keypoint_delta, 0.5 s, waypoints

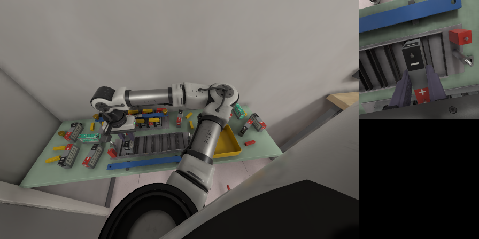R -231 464 295, 0 100 -1, -99 0 -13, 24. Base. Head -28 48. Camera 543, 0 75 66, 100 0 0

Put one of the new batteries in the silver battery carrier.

R499514501477500497523500503 B500500500
